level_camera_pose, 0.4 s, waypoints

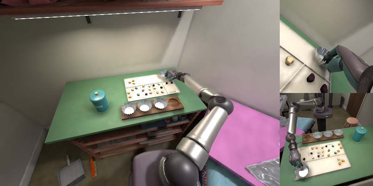R 262 649 803, -18 88 43, -34 -47 81, 1, tips 15 38 125, 24 53 126, 6 55 126, -10 40 66, -21 39 60. Base. Camera 691, 0 74 67, 100 0 0
R565662451482588543466453581001t500500500i500500500m500500500r500500500l500500500 B500500500

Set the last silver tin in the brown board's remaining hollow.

R565660451482588543466453581000t502515494i498492497m499494496r500500498l500500497
